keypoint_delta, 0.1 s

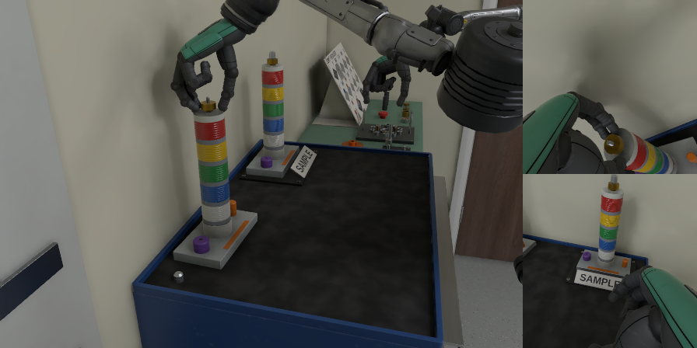R 271 290 1040, -20 87 -45, -91 0 41, 39, tips 15 9 125, 15 84 126, 6 44 74, -10 40 66, -21 39 59. L -89 201 728, -1 100 0, 99 1 -13, 28, tips 15 -26 124, 23 -69 126, 7 -69 125, -10 -43 56, -22 -41 51. Base. Camera 461, -1 41 91, 100 3 0

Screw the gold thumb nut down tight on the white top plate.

R500500500504500499495500502t500500500i500500500m500500499r500500500l500500500 L500500502504499519497499481t500501500i500500500m500499500r500502505l500502504
